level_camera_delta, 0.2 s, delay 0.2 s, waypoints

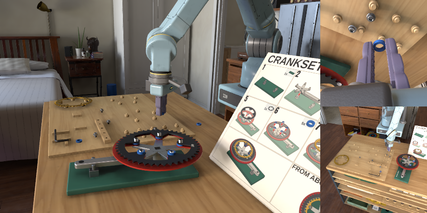R 2 248 776, -1 100 1, 48 -1 88, 15. Base. Camera 1156, 0 29 96, 100 -1 0

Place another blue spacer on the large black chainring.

R530480360499510500494 B500501500
